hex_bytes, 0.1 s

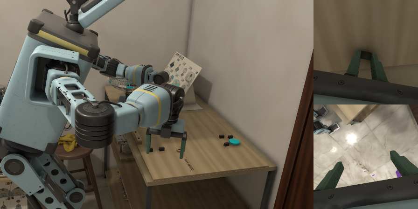R 66 563 969, -1 100 1, 99 1 -16, 104. L 60 722 1649, 0 100 0, -100 0 5, 23. Base. Camera 754, 3 37 93, 100 -7 0

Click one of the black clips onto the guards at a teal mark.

8008008008008008000D78037FE7BA800800800FF8800800800
